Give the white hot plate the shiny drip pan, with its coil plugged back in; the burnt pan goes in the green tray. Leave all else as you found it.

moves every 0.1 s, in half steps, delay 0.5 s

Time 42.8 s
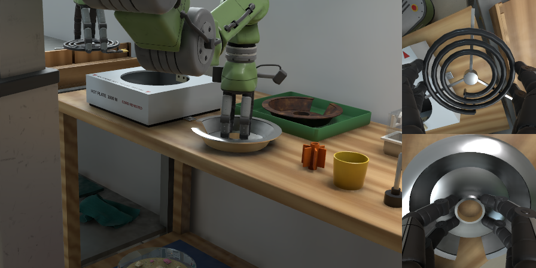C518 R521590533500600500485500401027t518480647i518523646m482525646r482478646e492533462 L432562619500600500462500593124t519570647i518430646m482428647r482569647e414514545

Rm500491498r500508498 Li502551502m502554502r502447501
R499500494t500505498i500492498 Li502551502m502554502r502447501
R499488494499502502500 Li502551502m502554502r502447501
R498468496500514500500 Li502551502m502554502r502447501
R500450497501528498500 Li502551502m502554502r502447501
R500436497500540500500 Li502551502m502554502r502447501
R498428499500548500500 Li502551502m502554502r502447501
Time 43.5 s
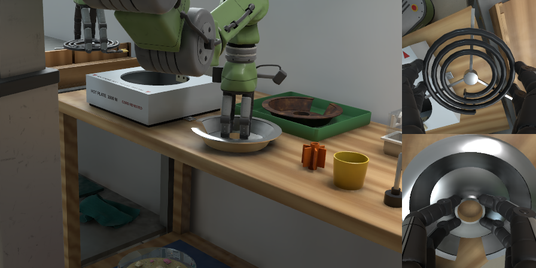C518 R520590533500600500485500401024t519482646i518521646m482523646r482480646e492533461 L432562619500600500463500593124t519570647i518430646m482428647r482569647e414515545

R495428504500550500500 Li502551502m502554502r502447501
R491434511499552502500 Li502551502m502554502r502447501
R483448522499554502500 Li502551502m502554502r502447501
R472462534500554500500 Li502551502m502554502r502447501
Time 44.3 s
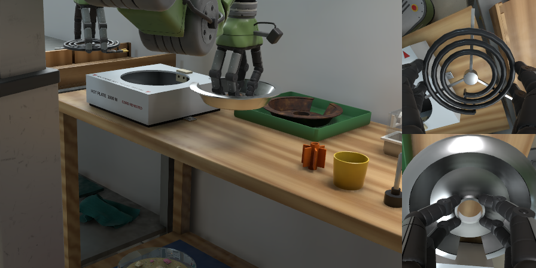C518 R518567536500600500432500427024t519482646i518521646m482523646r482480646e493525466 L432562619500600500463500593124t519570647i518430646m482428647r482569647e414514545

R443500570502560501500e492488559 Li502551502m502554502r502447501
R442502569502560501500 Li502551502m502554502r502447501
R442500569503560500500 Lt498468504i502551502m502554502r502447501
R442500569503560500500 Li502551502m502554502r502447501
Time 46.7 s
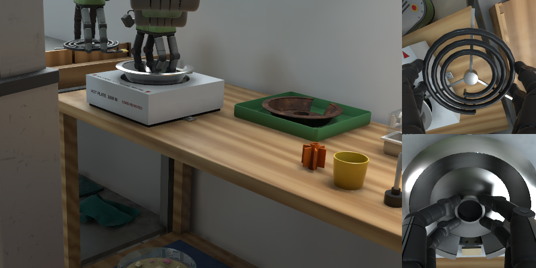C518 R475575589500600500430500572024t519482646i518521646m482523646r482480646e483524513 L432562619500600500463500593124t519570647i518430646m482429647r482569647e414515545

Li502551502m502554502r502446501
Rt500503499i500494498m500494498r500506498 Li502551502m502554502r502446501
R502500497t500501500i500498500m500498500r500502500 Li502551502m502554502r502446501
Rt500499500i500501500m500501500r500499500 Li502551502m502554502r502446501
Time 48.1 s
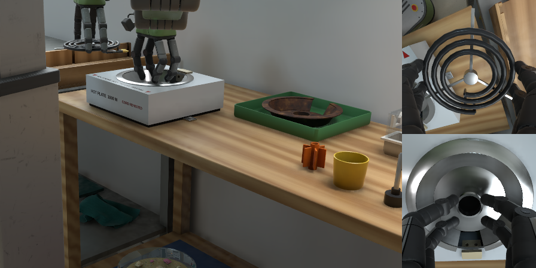C518 R475571588500600500430500572033t519477646i518525646m482527646r482475646e483523512 L432562618500600500462500593124t519570647i518430646m482429647r482569647e414516544

R553500405 L575500436500480500500i502551502m502554502r502446501
R553500405e513490411 L575500436498480499500i502551502m502554502r502446501e513510487
R553502405e506488449 L573500435498480499500i502551502m502554502r502446501e518510476
R551502408 L568500439501480498500i502551502m502554502r502446501e519508479
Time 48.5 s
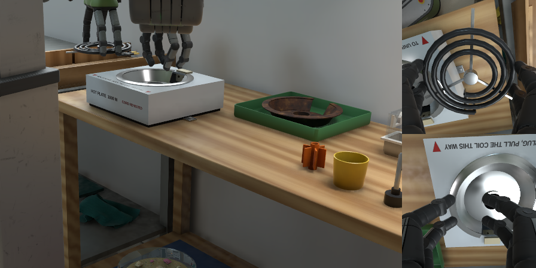C518 R484564572500600501430499572037t519473646i518527646m482527646r482473646e488526496 L444562608500600500452500588124t519570647i518430646m482429647r482569647e418519537

R542502423 L554502450500484500500i502551502m502554502r502446501
R528500444 L539496467498490499500i502551502m502554502r502446501
R515502471 L518498483i502551502m502554502r502446501
L504498495i502551502m502554502r502446501
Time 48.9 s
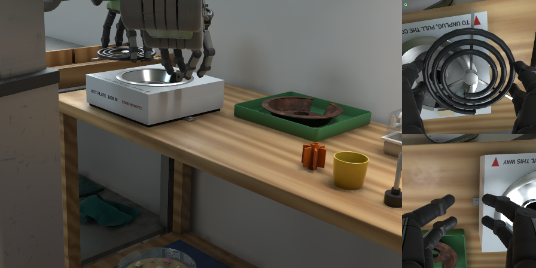C518 R496563552499600501430499572038t519473646i518527646m482527646r482473646e491527477 L461562595500600500439500579124t519570647i518430646m482429647r482569647e422521531

R498500499 Li502551502m502554502r502446501
L498498499501500498500i502551502m502554502r502446501
Li502551502m502554502r502446501
R500498497 Li502551502m503554502r502446501
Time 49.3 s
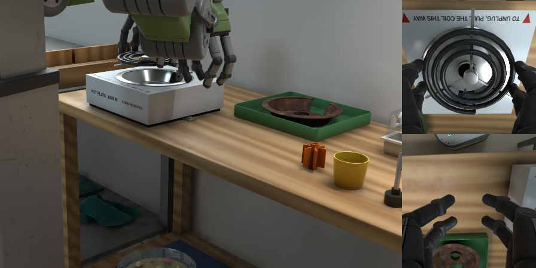C518 R504563538500600501430499572038t519473646i518527646m482527646r482473646e491528466 L472563585499600500431500572124t519570647i518430646m482429647r482569647e425522529

L498500499i503551502m503554502r503446501
L498518499500498500500i503551502m503554502r503446501
Re499486494 L498536499i503551502m503554502r503446501
L498540499i503551502m503554502r503446501
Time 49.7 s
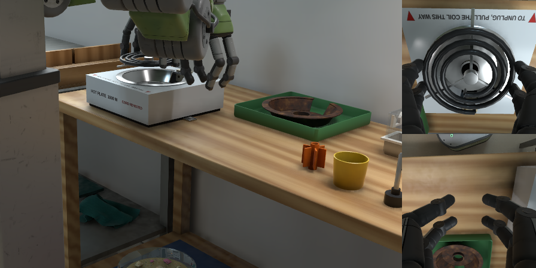C518 R504564538500600500431500572038t519473646i518527646m482527646r482473646e491528466 L472563585500600500431500572124t519570647i518430646m482429647r482569647e424523528

L498530499i503551502m503554502r503446501
L502516501i503551502m503554502r503446501
L505502504i503551502m503554502r503446501
L508498506i503551502m503554502r503446501
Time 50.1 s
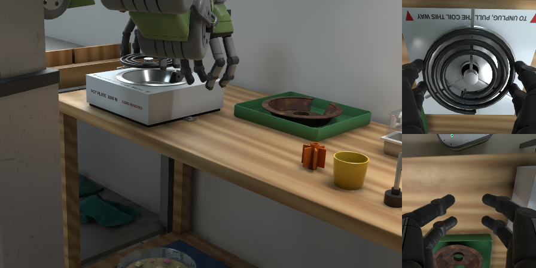C518 R504564537500600500430500572038t519473646i518527646m482527646r482473646e491527466 L472566585500600500430500571124t519570647i518430646m482429647r482569647e424525528

L510498510i503551502m503554502r503446501
L510498510i503551502m503554502r503446501
L510498510i503551502m503554502r503446501
L513498510i503551502m503554502r503446501
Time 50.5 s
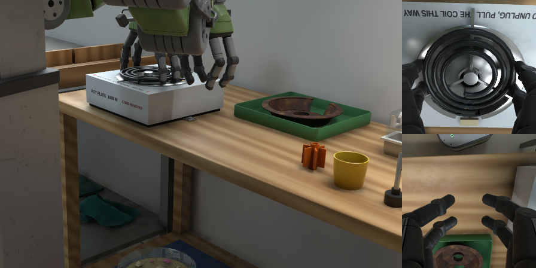C518 R504564537500600500431500572038t519473646i518527646m482527646r482473646e491526466 L472572586500600500430500571124t519570647i518430646m482429647r482569647e424528529

L513498510i503551502m503554502r503446501
L511496511i503551502m503554502r503446501
L516496515t497468504i503551502m503554502r503446501
L517496518t499465504i500552502m500552502r500449501
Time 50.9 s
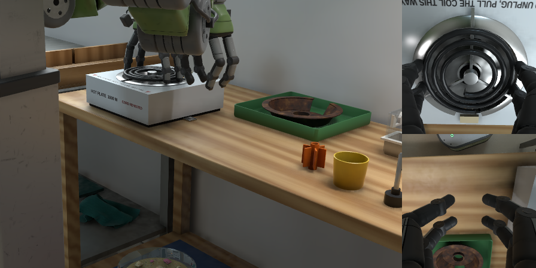C518 R504564537500600500431500572038t519473646i518527646m482527646r482473646e491526466 L474572588500600500430500571124t519570647i518430646m482429647r482569647e427527531

L517498518
hold
hold
L510496510
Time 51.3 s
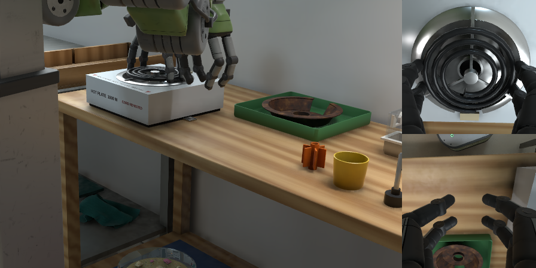C518 R504563537500600500430500572038t519473646i518527646m482527646r482473646e491526466 L476572589499600499430501571125t520570647i518430646m482429647r482569647e428527533

L502496504
L498498499
L495498494
L495496494
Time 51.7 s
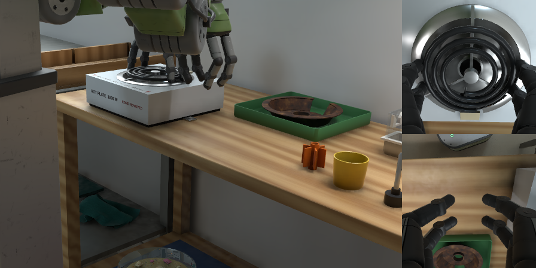C518 R503563537500600500430500572038t519473646i518527646m482527646r482473646e491526466 L476572589499600499431500572125t522570647i518430646m482429647r482569647e429526534

hold
hold
L498498496t499474504i500539504m500539505r500461504
Lt500491502i500513503m500513503r500487503
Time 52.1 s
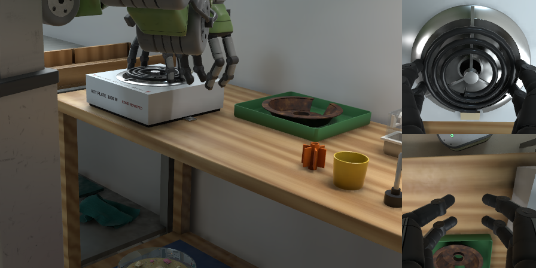C518 R505564538500600500431500572038t519473646i518527646m482527646r482473646e491526466 L476572589500600499431500572124t521570647i518430646m482429647r482569647e427527532

L498496496t500501500i500499500m500499500r500501500
L498494496t500501500i500499500m500499500r500501500
L497480498t500501500i500499500m500499500r500501500
L496462499t500502501i500498501m500500501r500501501
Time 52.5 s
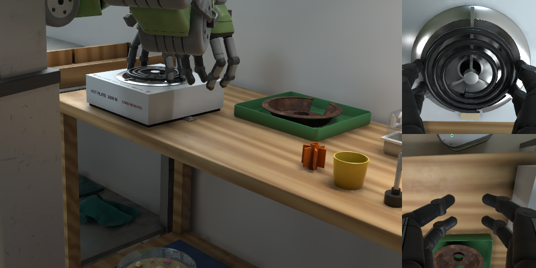C518 R505564538500600500431500572038t519473646i518527646m482527646r482473646e491526466 L476572589500600499431500572124t521570647i518430646m482429647r482569647e427527532

L485446506t500503500
L469438514t499501500r500501500
L440454529t498500500r500501500
L417478542
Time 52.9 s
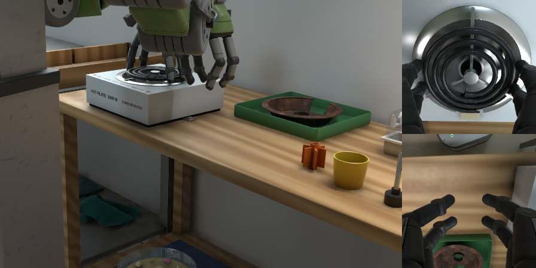C518 R504564537500600500431500572038t519473646i518527646m482527646r482473646e491526466 L475571589500600500430500572126t521572646i518428646m482426646r482572646e427526532

L406490546
L409494546
L426496537
L450496525
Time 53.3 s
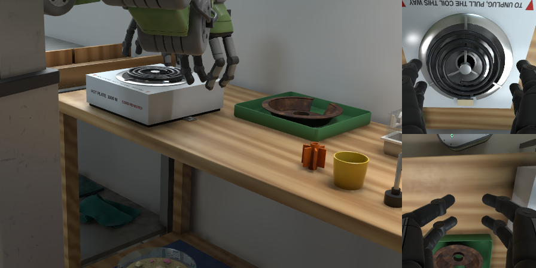C518 R504564537500600500431500572038t519473646i518527646m482527646r482473646e491526466 L470559591501600500430500571126t520575647i518425647m482426647r482573647e425520533

L476496512
hold
L500498497
hold
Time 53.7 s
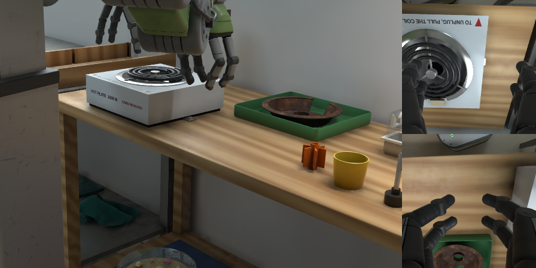C518 R504564537500600500431500572038t519473646i518527646m482527646r482473646e491526466 L451558602501600500430501571126t519575647i518426647m482427647r482574647e418518536

hold
hold
hold
hold
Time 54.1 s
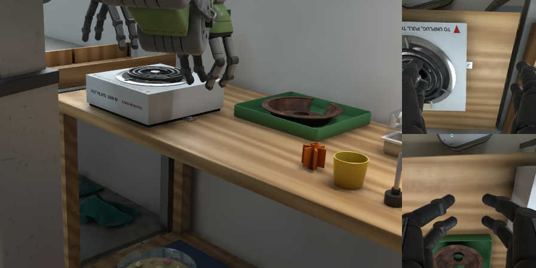C518 R504564537500600500431500572038t519473646i518527646m482527646r482473646e491526466 L446557604500600500430500571126t519575647i518426647m482427647r482574647e417518536

hold
hold
hold
hold
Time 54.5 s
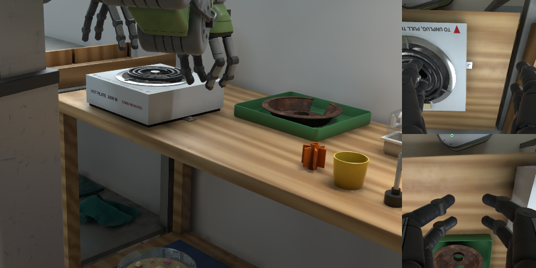C518 R504564537500600500431500572038t519473646i518527646m482527646r482473646e491526466 L446557604500600500430500571126t519575647i518426647m482427647r482574647e417518536

hold
hold
hold
hold
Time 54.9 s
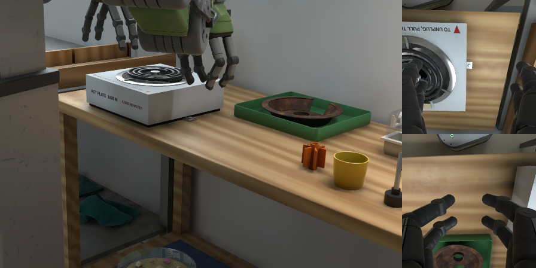C518 R504564537500600500431500572038t519473646i518527646m482527646r482473646e491526466 L446557604500600500430500571126t519575647i518426647m482427647r482574647e417518536

done
